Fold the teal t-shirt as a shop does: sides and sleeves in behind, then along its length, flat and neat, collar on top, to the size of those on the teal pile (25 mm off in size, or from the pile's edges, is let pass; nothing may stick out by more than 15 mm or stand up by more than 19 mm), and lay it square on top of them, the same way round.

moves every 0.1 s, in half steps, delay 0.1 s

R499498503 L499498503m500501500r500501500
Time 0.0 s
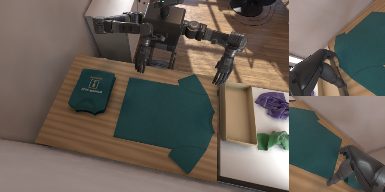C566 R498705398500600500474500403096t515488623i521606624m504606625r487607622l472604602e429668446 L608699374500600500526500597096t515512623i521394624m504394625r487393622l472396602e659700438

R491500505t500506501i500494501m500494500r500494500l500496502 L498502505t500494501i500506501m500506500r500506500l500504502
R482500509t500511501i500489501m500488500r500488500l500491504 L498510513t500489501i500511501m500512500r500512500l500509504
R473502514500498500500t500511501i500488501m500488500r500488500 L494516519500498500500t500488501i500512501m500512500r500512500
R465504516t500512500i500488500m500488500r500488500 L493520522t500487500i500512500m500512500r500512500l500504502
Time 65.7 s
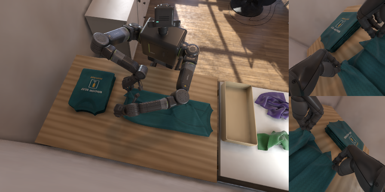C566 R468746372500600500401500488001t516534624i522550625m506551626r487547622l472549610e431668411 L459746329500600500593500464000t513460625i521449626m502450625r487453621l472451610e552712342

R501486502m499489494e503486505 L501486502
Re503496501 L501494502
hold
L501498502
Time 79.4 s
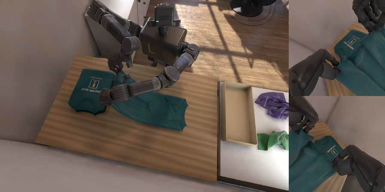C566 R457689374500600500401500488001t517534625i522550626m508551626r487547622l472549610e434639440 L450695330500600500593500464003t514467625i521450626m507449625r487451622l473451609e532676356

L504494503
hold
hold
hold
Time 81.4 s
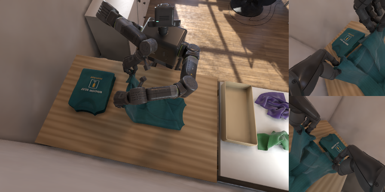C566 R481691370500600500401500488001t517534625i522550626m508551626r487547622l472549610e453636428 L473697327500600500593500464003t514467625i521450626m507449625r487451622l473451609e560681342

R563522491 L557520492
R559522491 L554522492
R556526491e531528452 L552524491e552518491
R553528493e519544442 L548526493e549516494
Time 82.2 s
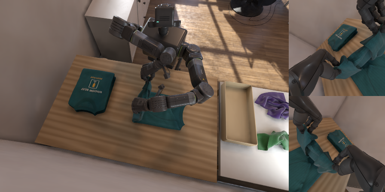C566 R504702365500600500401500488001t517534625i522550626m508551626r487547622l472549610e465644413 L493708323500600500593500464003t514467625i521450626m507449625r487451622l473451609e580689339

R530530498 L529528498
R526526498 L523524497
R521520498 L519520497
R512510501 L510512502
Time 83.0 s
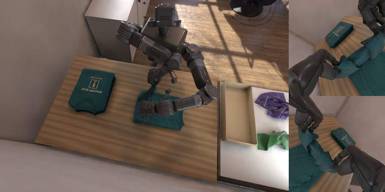C566 R513710364500600500401500488001t517534625i522550626m508551626r487547622l472549610e473648408 L501716321500600500593500464003t514467625i521450626m507449625r487451622l473451609e588695339

hold
R496498502 L496496502
R495498503
hold
hold
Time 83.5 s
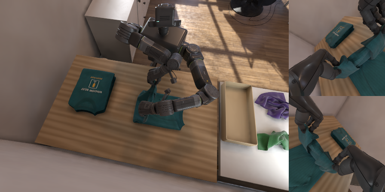C566 R512710364500600500401500488001t517534625i522550626m508551626r487547622l472549610e472648408 L501716321500600500593500464003t514467625i521450626m507449625r487451622l473451609e587694339

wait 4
L497498504
R496498505 L495498503 B500501501
R491498505500502500500 L489498506 B500502502
R488498507 L485498506500502500500 B499504503
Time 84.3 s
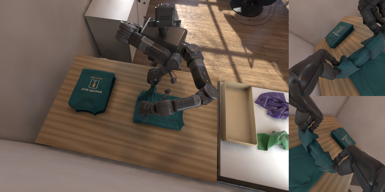C566 R512710364500600500401500488001t517534625i522550626m508551626r487547622l472549610e472648408 L501716321500600500593500464003t514467625i521450626m507449625r487451622l473451609e587694339

R484498508500502500500 L480498509 B499506504
R478498509500502500500 L476496510500502500500 B499508505
R473498510500502500500 L470496511500504500500 B499509506
R467498511500504500500 L464498512 B498511508
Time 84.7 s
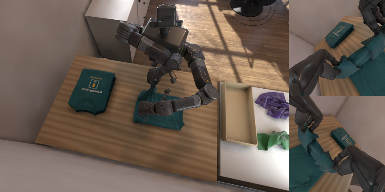C566 R512710364500600500401500488001t517534625i522550626m508551626r487547622l472549610e472648408 L500716321500600500593500464003t514467625i521450626m507449625r487451622l473451609e587694338

R464498512 L460498514498504501500 B498512509
R465498514500504500500 L458496515498504501500 B498513509
R461498516500504500500 L455496517500504500500e460490501 B497513510
R457498516500504500500 L450498517500504500500 B497515511
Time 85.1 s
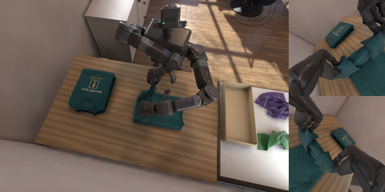C566 R512710364500600500401500489001t517534625i522550626m508551626r487547622l472549610e471647406 L500716321500600500593500463003t514467625i521450626m507449625r487451622l473451609e588693338

R455496517500504500500 L449498518498504501500 B497515511
R456498514501504502500 L449498518500504500500 B498516511
R451498515501506502500 L446498517500504500500 B497516512
R452498516500506500500e464494521 L446498517498504501500 B497516512
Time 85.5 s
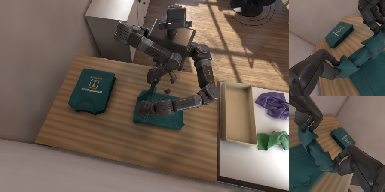C566 R512710364500600500401500488001t517534625i522550626m508551626r487547622l472549610e471646405 L500716321500600500593500464003t514467625i521450626m507449625r487451622l473451609e589692338

R455498517500504500500 L447498519498504501500 B497516512
R455496517500504500500 L448496521500506500500e450486508 B498516511
R456496514500504500500 L450496517e448488509 B498515511
R457498514500504500500 L452498516500504500500e448494509 B497515511
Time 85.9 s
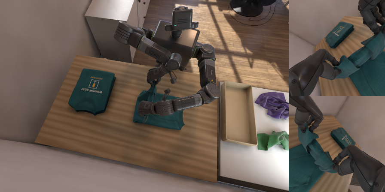C566 R512710364500600500401500488001t517534625i522550626m508551626r487547622l472549610e472645405 L501716321500600500593500463003t514467625i521450626m507449625r487451622l473451609e589690339

R460498514500504500500 L454498515 B497514510
R465498516498504501500 L460496514498504501500 B498513509
R468498512498504501500 L463496515 B498512509
R471498509500504500500 L466500513500504500500 B498510508
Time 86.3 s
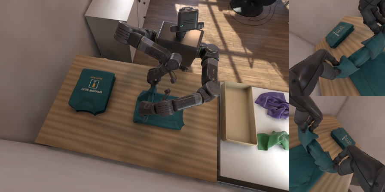C566 R512710364500600500401500488001t517534625i522550626m508551626r487547622l472549610e472645405 L501715321500600500593500464003t514467625i521450626m507449625r487451622l473451609e588690341

R473498510 L472498510 B499509507
R478498509500502500500 L475498509 B499508505
R483498507 L480498506 B499506504
R489498506 L486498507500502500500 B499504503
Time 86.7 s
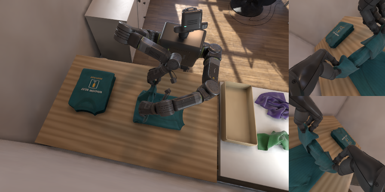C566 R512710364500600500401500488001t517534625i522550626m508551626r487547622l472549610e472646405 L501716321500600500593500464003t514467625i521450626m507449625r487451622l473451609e588689343

R494498506 B500503502
L497498504
hold
L501498502
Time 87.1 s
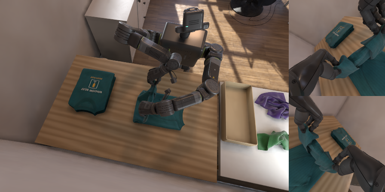C566 R513710364500600500401500488001t517534625i522550626m508551626r487547622l472549610e472646405 L501716321500600500593500464003t514467625i521450626m507449625r487451622l473451609e588689344

hold
hold
hold
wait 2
R513500500e518490500 L513500500
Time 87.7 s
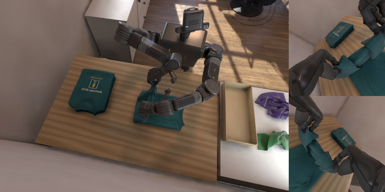C566 R512710364500600500401500488001t517534625i522550626m508551626r487547622l472549610e472646405 L501716321500600500593500464003t514467625i521450626m507449625r487451622l473451609e588689343

R529504498e536480499 L526502498
R538506496e541484492 L535504497
R543510495 L538506496
R545512494 L540510495
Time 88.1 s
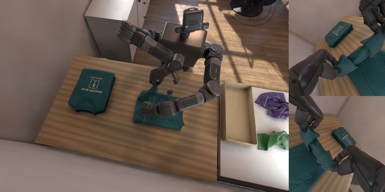C566 R517711363500600500401500488001t517534625i522550626m508551626r487547622l472549610e478643405 L505716320500600500593500464003t514467625i521450626m507449625r487451622l473451609e592690342

R545516494 L542514494
R547520495 L544516493
R549522494 L544518493
R549526494 L544522493
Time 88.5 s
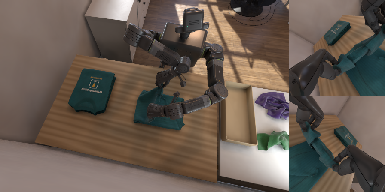C566 R527715362500600500401500488001t517534625i522550626m508551626r487547622l472549610e486644399 L514720318500600500593500464003t514467625i521450626m507449625r487451622l473451609e601694339

R549532494 L545526494
R546538494498500501500e540532461 L543532495501500502500e546522496
R544542493499500503500e534554448 L540536495e546524498
R542548494499500503500e526570443 L539542493502500504500e542528498
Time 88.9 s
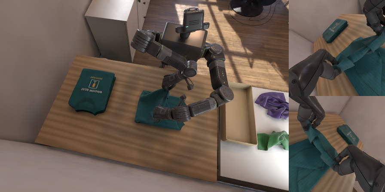C566 R537722360499600500401499488001t517534625i522550626m508551626r487547622l472549610e496649392 L523726317499600500593501464003t514467625i521450626m507449625r487451622l473451609e611698338

R540550495e526576446 L537546494
R536550495499500503500e524578451 L534546496501500502500
R532550497e527570461 L529546498501500502500
R529550498499500503500e527562470 L524544499501500502500
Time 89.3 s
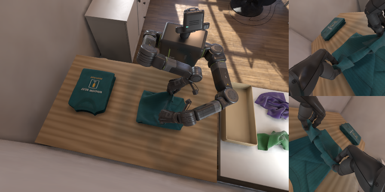C566 R547735358497600500401497488001t517534625i522550626m508551626r487547622l472549610e503668379 L532737315497600502593504464003t514467625i521450626m507449625r487451622l473451609e622706338

R524548499e523558474 L521540498501500502500
R520546499499500503500e517564477 L520540499501500502500
R517544498e519560481 L517538498
R513542500e516546487 L513538500501500502500
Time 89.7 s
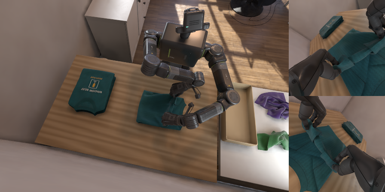C566 R552744357495600500401495488001t517534625i522550626m508551626r487547622l472549610e507677375 L536745314495600502593505464003t514467625i521450626m507449625r487451622l473451609e626710339

R512538501498500501500e520534491 L512534501
R509532500e514536493 L509526500499500503500
R507528501499498503500e508536494 L507526501
R503516501 L503514501
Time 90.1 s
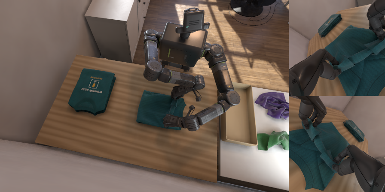C566 R555753356494600499401494488001t517534625i522550626m508551626r487547622l472549610e510686373 L539753313494600503593507464003t514467625i521450626m507449625r487451622l473451609e629715340

R499504503500500500500
hold
hold
hold
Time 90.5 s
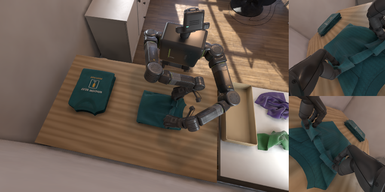C566 R555755356493600499401493488001t517534625i522550626m508551626r487547622l472549610e511689372 L540755313494600503593507464003t514467625i521450626m507449625r487451622l473451609e629716340

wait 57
R500502504 L500500504
R501506506499500498500 L501504506499500498500
R501510506500500496500 L503506505
R501510506 L503506505498500496500
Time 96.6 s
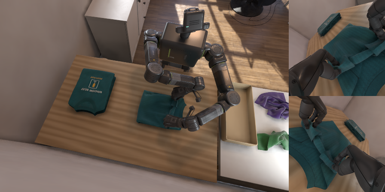C566 R555756357494600499401494488001t517534625i522550626m508551626r487547622l472549610e510690372 L540756314494600502593506464003t514467625i521450626m507449625r487451622l473451609e630716340

R501508506501500497500 L503508505
R501506506501500497500e492518498 L501506506498500496500
R498504505e492520498
hold
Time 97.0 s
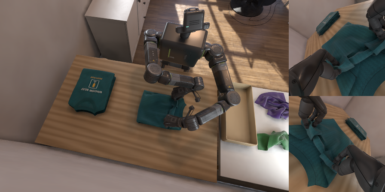C566 R556758357496600499401496488001t517534625i522550626m508551626r487547622l472549610e510692372 L541758314496600501593504464003t514467625i521450626m507449625r487451622l473451609e630716341

R499498503
hold
hold
hold
hold
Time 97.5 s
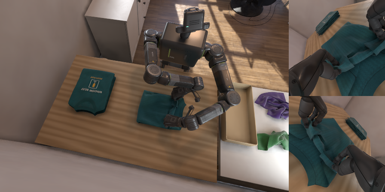C566 R556758358496600500401496488001t517534625i522550626m508551626r487547622l472549610e509693372 L541758314497600501593504464003t514467625i521450626m507449625r487451622l473451609e630716341

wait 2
R499498503499500498500t502534485i497480491m497491495r500502500l499502500 Lt505465484i498519491m497509495r500499500l499498500
R501498502500500496500t500516494i499497498m496504499r500508500l496511501 L501496502499500498500t503484494i500499500m497496499r499488501l497489502
Rt499490500i500519501m499520501r499524501l498526501 L501496502500500496500t502509500i500481501m498478501r499478502l497476502
R499498503500500496500t499478500i499526500m499522500r500528501l501528500 L501496502500500496500t502519500i500474500m500474501r500472500l500474500
R501496502500500496500t499474500i499527498m500518499r501519500l502517499 L501498502497500495500t501525500i499476498m500479499r501481499
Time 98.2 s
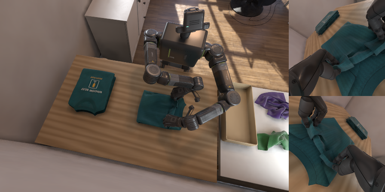C566 R556758357498600500401498488004t516536624i521554627m505557626r487556622l469560611e509693372 L541758314498600501593502464008t514465624i521444627m504441626r486440623l470440611e630716340

R501496502502500495500t499485500m499513499r501509499l502509499 L501496502497500495500t500515500i500485498r502489498
R501496502501500493500t500496500i500506500r500506499l501505499 L502494504497500495500t500505500i500494499m500497499l501494499
R501496502501500493500t500501500 L501494502497500495500i500499500l501496499
R501496502500500496500 L501496502497500495500t500499500
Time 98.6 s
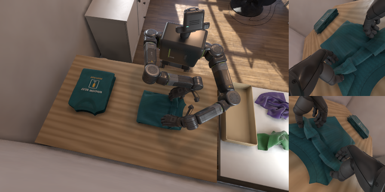C566 R557758357502600500401502488051t515513624i520580625m504578625r488577622l472580610e507693372 L542758314502600500593499464052t515487624i521420625m504420625r488420622l472421610e629714340

R501496502500500496500 L501496502497500495500t500499500
R501496502499500494500 L504496503497500495500
R501496502501500493500 L501496502497500495500
L501496502499500494500
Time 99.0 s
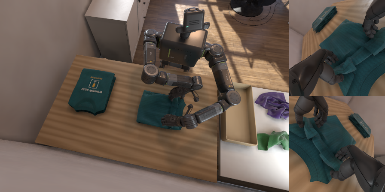C566 R557758357506600500401506488050t515514624i521579626m504580625r487580622l472582609e505693372 L543757314505600498593494464051t515486624i521420625m504420625r488420622l472418609e629713340

R500496500500500496500 L501496502
R501496502500500496500 L501496502498500496500
hold
R499498503
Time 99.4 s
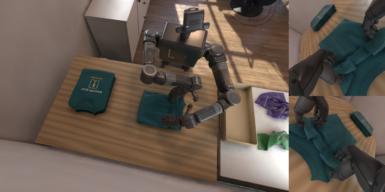C566 R558757357510600501401510488050t515514624i521579626m504580625r487580622l472582609e504693372 L543757314509600497593491464051t515486624i521421625m504420625r488420622l472418609e628712340

hold
L501498502
hold
L499498503
hold
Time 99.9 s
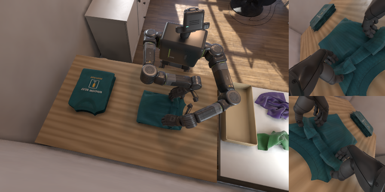C566 R558757357510599501401510488050t515514624i521579626m504580625r487580622l472582609e504693372 L543757314509600497593490464051t515486624i521421625m504420625r488420622l472418609e628712340

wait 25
R491502500500498496500 L500500504498502496500
R483506498501496493500 L501504506496502493500
R482506496501496493500 L499506507496502493500
R487504498501496493500 L502506508498502492500
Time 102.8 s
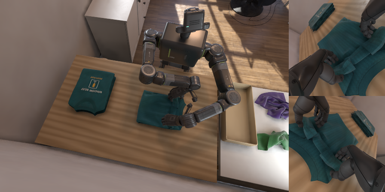C566 R556758357513599501402513487050t515514624i521579626m504580625r487580622l472582609e501694372 L544757314511599495592488463051t515486624i521421625m504420625r488420622l472418609e627712339

R495502498501498493500 L504502507499502494500
R499500498501498493500 L505500504497502495500
R504498500501498493500 L510498502497500495500
R511496499501498493500 L516496501497500495500
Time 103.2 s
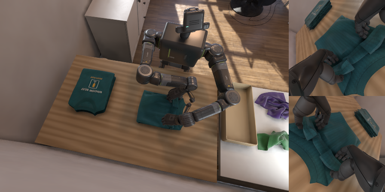C566 R555759356518598502403518485050t515514624i521579626m504580625r487580622l472582609e497695372 L545759315516599494591483462051t515486624i521421625m504420625r488420622l472418609e627711339

R517496498501498493500 L523496497498502496500
R523496497501500493500 L528496497498502496500
R527496495501500493500 L529496496498500496500
R528494497501498493500 L529494496497500495500
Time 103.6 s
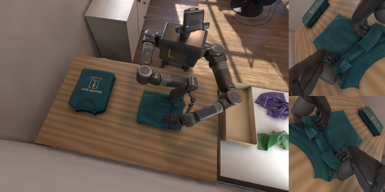C566 R559759355523597503404523484050t515514624i521579626m504580625r487580622l472582609e498695372 L550758314519598492590480462051t515486624i521421625m504420625r488420622l472418609e630710340

R525496496501498493500 L528494497499502494500
R523496497501498493500 L523496497
R520496496502500492500 L523498497498502496500
R520496496502500490500 L523498497497500495500e515492503
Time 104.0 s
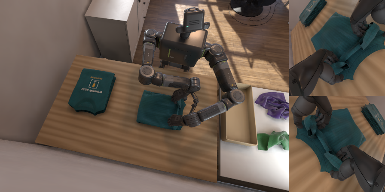C566 R565758353528596504406528483050t515514624i521579626m504580625r487580622l472582609e501696372 L556758313522597491589476461051t515486624i521421625m504420625r488420622l472418609e633710340

R521496498502498490500 L523496497497500495500e513488502
R521496498502498490500 L521496498497502495500
R519496497502500490500 L522498499497502495500
R519498497502500490500 L521498500
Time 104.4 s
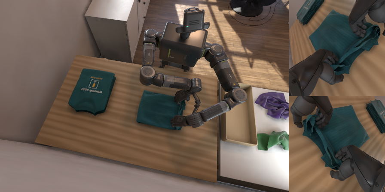C566 R570758352534594506408535483050t515514624i521579626m504580625r487580622l472582609e502697372 L561758311525596489588473461051t515486624i521421625m504420625r488420622l472418609e636708341

R519496497502498490500 L519496497498500496500
R517496498500498491500 L519496497497500495500
R514498497501500493500 L517498498
R514498497501500493500 L516498501500500496500
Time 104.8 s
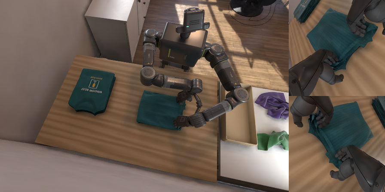C566 R574757351540591508411541482050t515514624i521579626m504580625r487580622l472582609e503699371 L566758310528595487587469461051t515486624i521420625m504420625r488420622l472418609e638707342

R511496499501500493500 L512496501500500496500
R505494502 L509494500498500496500
R502490504 L504490500
R500484504 L501484502
